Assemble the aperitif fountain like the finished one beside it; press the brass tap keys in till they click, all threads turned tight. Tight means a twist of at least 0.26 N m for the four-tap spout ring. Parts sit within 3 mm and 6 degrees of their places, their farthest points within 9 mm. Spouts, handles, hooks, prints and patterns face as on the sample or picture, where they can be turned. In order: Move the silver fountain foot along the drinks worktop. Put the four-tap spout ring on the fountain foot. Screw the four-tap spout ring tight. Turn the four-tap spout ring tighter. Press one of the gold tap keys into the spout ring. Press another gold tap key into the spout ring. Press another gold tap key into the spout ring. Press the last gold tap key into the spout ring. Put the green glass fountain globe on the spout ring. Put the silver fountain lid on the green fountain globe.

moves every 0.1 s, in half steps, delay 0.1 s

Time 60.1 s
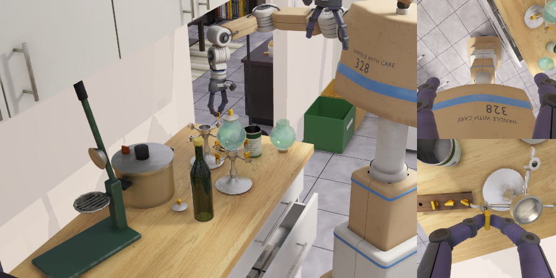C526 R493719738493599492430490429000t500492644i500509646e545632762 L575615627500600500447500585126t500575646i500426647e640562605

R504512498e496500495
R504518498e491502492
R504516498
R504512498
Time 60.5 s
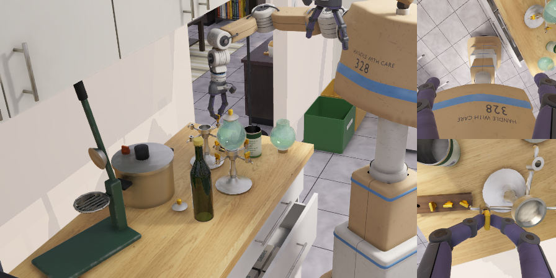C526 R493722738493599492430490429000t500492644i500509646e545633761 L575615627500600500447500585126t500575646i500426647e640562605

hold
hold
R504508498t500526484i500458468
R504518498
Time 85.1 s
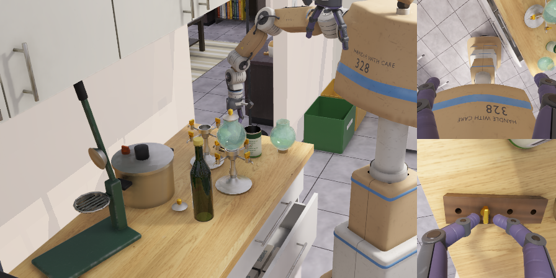C526 R510754767494600492438490422018t500483646i500517647e549638765 L575615627500600500447500585126t500575646i500426647e640562606

R504512498
R503504499i500495500
Rt500505500i500495500
Ri500495500
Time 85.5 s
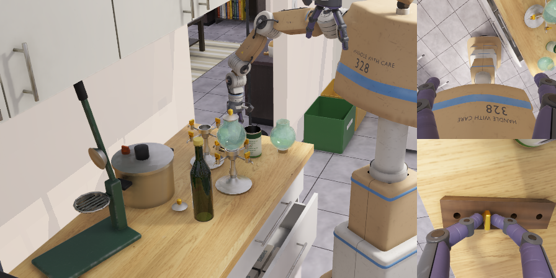C526 R510756767494599492438490422007t500488646i500512647e548640764 L575615627500600500447500585126t500575646i500426647e640562606

Rt500505500i500499500
Rt500510495i500483492
R503490499t500521487i500467479
R503464499499498502500t500529480i500456466
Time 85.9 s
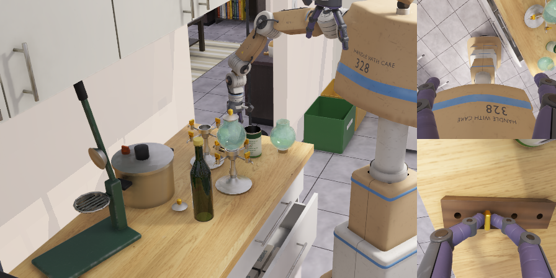C526 R510756767494600492438490422002t500491645i500510646e548640764 L575615627500600500447500585126t500575646i500426647e640562606

R503434495500492500500i500458468
R507412478503474499500t500528482
R510408456503456499500t500526483i500458468
R509408439503446499500
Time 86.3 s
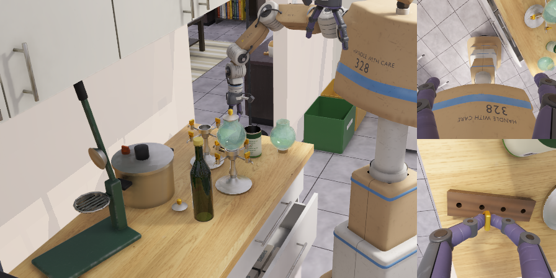C526 R511740763495600492453491412000t500493644i500509646e555631771 L575615627500600500447500585126t500575646i500426647e640562605

R510416430501444498500
R509422425502444497500
R506424422502444497500
R501428419501444498500
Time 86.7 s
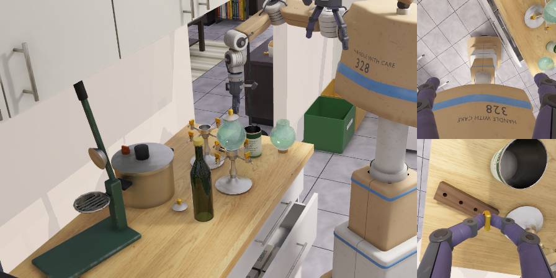C526 R512724748498600492490492401000t500493644i500509646e557628772 L575615627500600500447500585126t500575646i500426647e640562606

R493434416499444497500
R481444413499446497500
R466454410499446497500
R451470410498446499500e426490427 Le493506503
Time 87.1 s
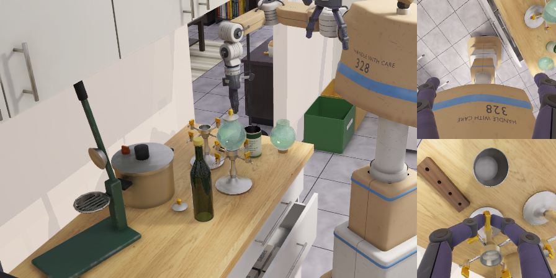C526 R508713731503600492529492405000t500493644i500509646e547628764 L575615627500600500447500585126t500575646i500426647e640562606

R444484415498446499500e428482414
R438500423498446499500e431482402
R441516433498450499500e439492397
R460528455497464501500e459504425
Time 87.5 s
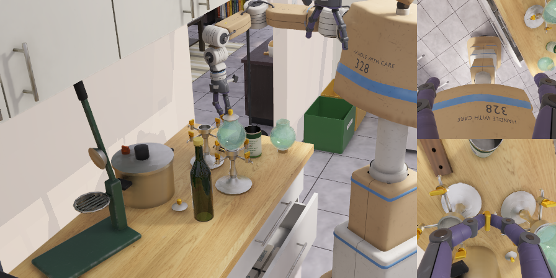C526 R495713714507599493562490422000t500493644i500509646e533625745 L575615627500600500447500585126t500575646i500426647e640562606

R482536476497476501500
R499526494499488502500
hold
hold
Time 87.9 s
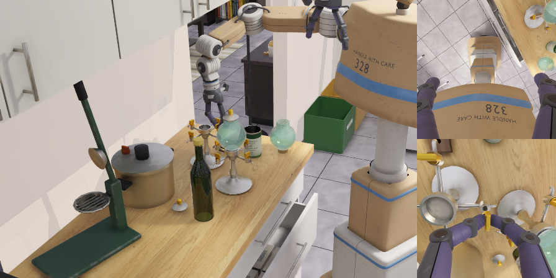C526 R492719712508599493571489430000t500493644i500509646e531626740 L575615627500600500447500585126t500575646i500426647e640562606

hold
hold
hold
R506496499
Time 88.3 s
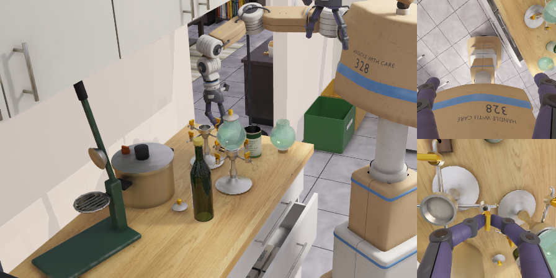C526 R492719711508599493571490430000t500493644i500509646e531626740 L575615627500600500447500585126t500575646i500426647e640562606

hold
R506496499
hold
hold
R506508499
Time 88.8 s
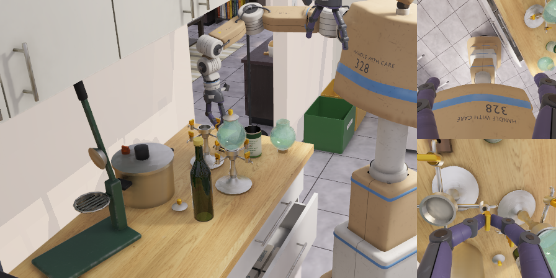C526 R493719711508599493571490430000t500493644i500509646e531626740 L575615627500600500447500585126t500575646i500426647e640562606

R507518500
R507520500
R506516499
Rt500526484i500457467
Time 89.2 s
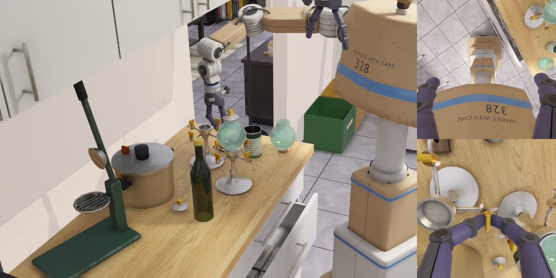C526 R493722711508599493571489430000t500493644i500509646e531629739 L575615627500600500447500585126t500575646i500426647e640562606

R504500501
hold
hold
R506508499
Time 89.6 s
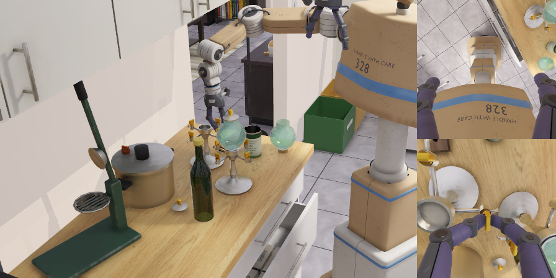C526 R493723711508599493571490430000t500493644i500509646e531629739 L575615627500600500447500585126t500575646i500426647e640562606

R506518499
R506522499
R506524499
R506520499
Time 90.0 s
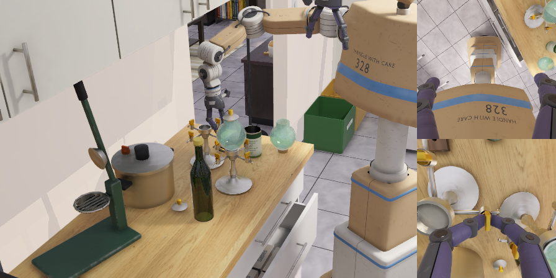C526 R493725711507599493571490430000t500493644i500509646e530630738 L575615627500600500447500585126t500575646i500426647e640562606

R506516499500500500500t500527483i500458469
R506506499
R506494499
R506492499
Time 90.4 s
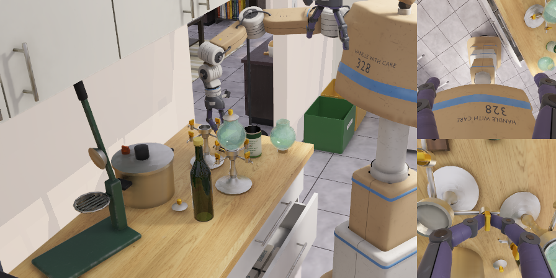C526 R493725711507599493571490430000t500493644i500509646e530630738 L575615627500600500447500585126t500575646i500426647e639562606

hold
hold
hold
R506494499t500521488i500466478
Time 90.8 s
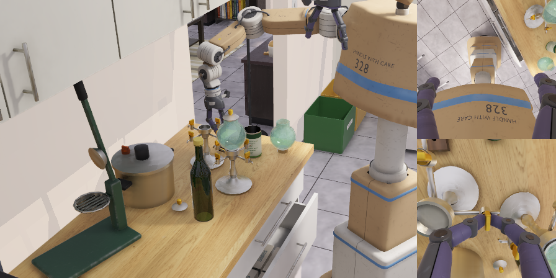C526 R493725711507599493571490430000t500492644i500509646e531630739 L575615627500600500447500585126t500575646i500426647e640562606

R506496499t500508497i500487495
Rt500499500i500501500
Rt500497500i500503500
Rt500496499i500505499
Rt500493500i500507499
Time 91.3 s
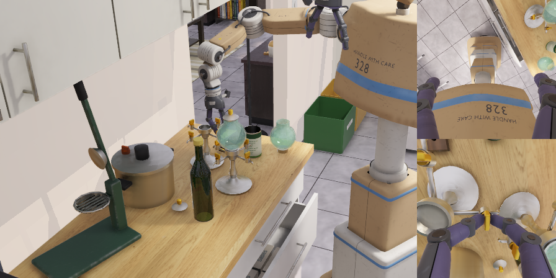C526 R493725711507599493571490430007t500488645i500512646e531630739 L575615627500600500447500585126t500575646i500426647e640562606

Rt500492501i500505500
Rt500496502
Rt500499501
hold
hold
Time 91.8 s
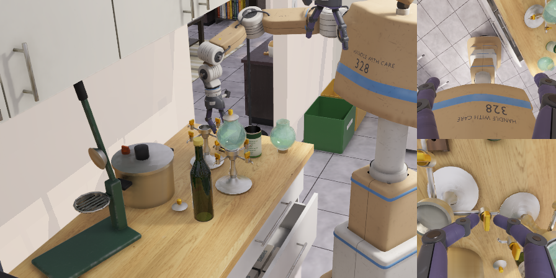C526 R493725711507599493571490430018t500482646i500517646e531630739 L575615627500600500447500585126t500575646i500426647e640562606

R509466504496510495500
R522440510492522490500t500494500i500507500
R552444523487542480500t500482500i500518500
R582466535483556467500t500478500i500522500
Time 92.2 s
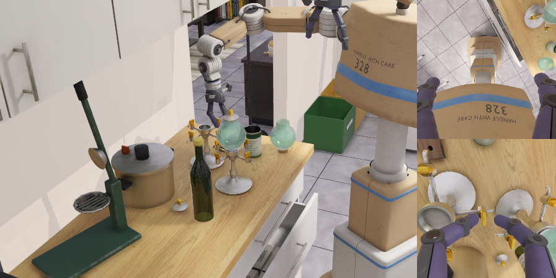C526 R498717713513598486558481421031t500476646i500523646e534627746 L575615627500600500447500585126t500575646i500426647e640562606

R598484543483564460500
R600496545485564457500
R603502544489562452500
R602504541491560448500
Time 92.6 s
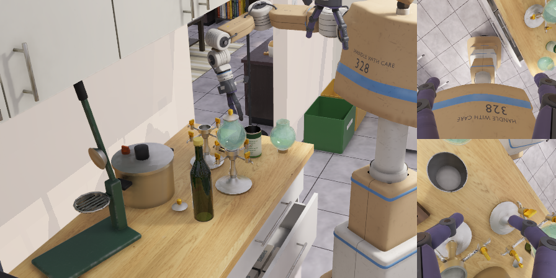C526 R518716723530589467509462408063t500460646i500539646e543629760 L575615628500600500447500585126t500575646i500426647e640562606

R604504542493558445500
R601504543496554445500
R603504544499552440500
R603508544501548436500
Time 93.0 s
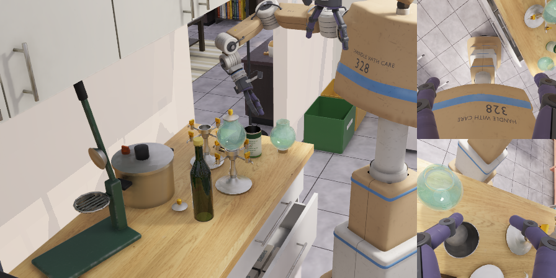C526 R538717731546573449458467415064t500459646i500540646e551631767 L575615627500600500447500585126t500575646i500426647e640562605

R598518541504544436500
R587528536505538441500e478538476
R563538525505528453500
R534538510503516471500
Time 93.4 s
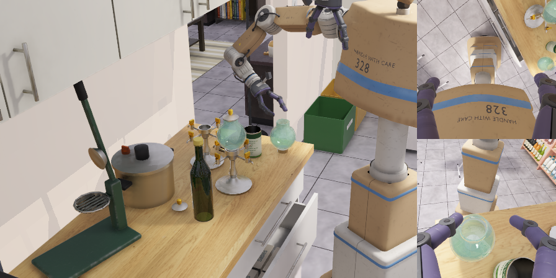C526 R555722739556553437428495431064t500459646i500540646e548638764 L575615627500600500447500585126t500575646i500426647e640562605

R516526501503508485500
R508508498
hold
hold
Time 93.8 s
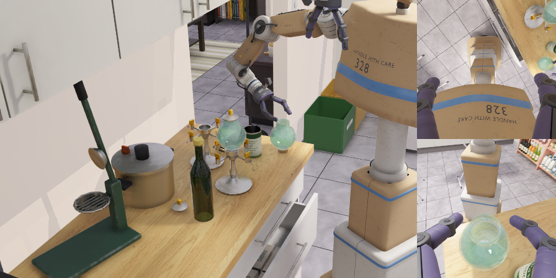C526 R557726740558550435425501434064t500459646i500540646e547643761 L575615627500600500447500585126t500575646i500426647e640562605

hold
hold
R503498495
hold
R505496496
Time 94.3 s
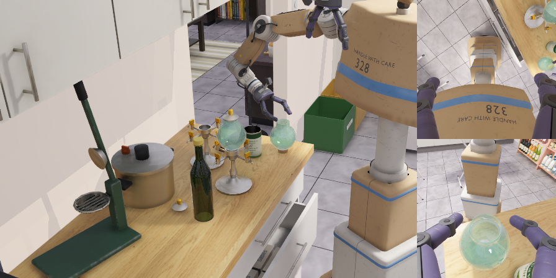C526 R556726740558550435425500434064t500459646i500540646e547643761 L575615627500600500447500585126t500575646i500426647e640562605

R505496496
hold
hold
R506520499
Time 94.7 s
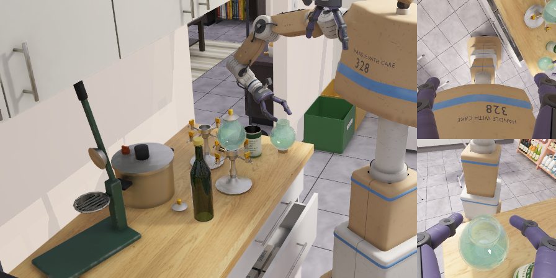C526 R556726739558550435425500434064t500459646i500540646e547643761 L575615627500600500447500585126t500575646i500426647e640562605

R507540500
R507540500
R506528499t500505500i500495500
R506514499
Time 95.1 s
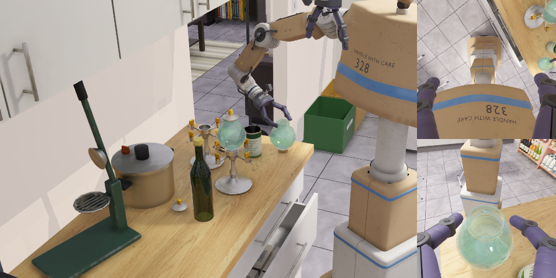C526 R557733740558550435425500433063t500460646i500539646e546650757 L575615627500600500447500585126t500575646i500426647e640562605

R506506499t500505500i500495500
Rt500505500i500495500
Rt500505500i500495500
Rt500505500i500495500
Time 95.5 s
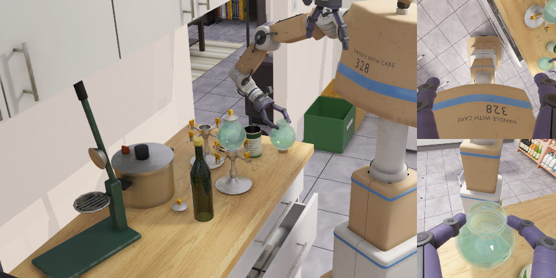C526 R557735740558550435425500434050t500467646i500533646e546651757 L575615627500600500447500585126t500575646i500426647e640562605

Rt500501500i500499500
R504492498t500512497i500482496
R504470498502502501500t500525492i500465487
R504444498503508502500t500533487i500454479
R501418498508518503500
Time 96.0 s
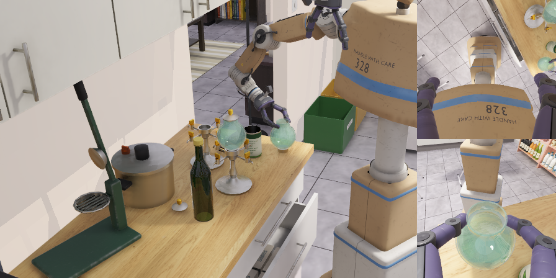C526 R557731740557551435425501434046t500469646i500531646e548645761 L575615627500600500447500585126t500575646i500426647e640562605

R492400497514528504500t500533487i500454478
R477392495514534507500
R462392489514536507500e582410554
R445402485510538507500
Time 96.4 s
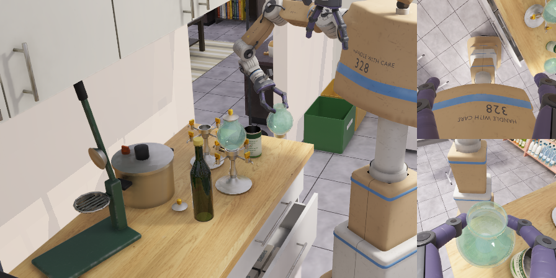C526 R552712739541560431413502451045t500470645i500531646e565622777 L575615628500600500447500585126t500575646i500426647e640562605

R430416483507540504500
R416428483504542505500
R408440483502542504500
R405454480499540504500
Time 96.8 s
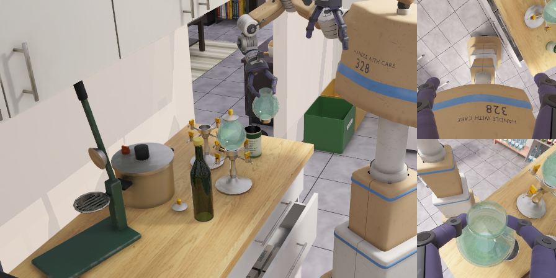C526 R536696736518565426403501477045t500470645i500531646e574619781 L575615627500600500447500585126t500575646i500426647e640562605

R399462479498542506500
R399470479497542505500
R396474479492542504500
R396476479489540505500
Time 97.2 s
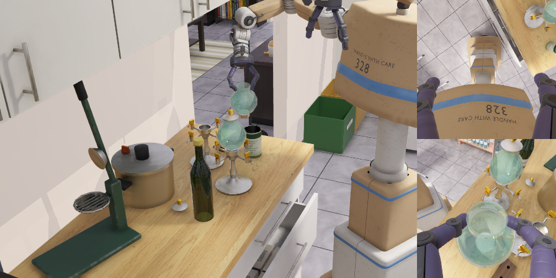C526 R514689731494564424400499507045t500470645i500531646e573623781 L575615627500600500447500585126t500575646i500426647e640562605

R396478479488540504500
R402482481487538506500
R411488482487532506500
R429500484488528504500
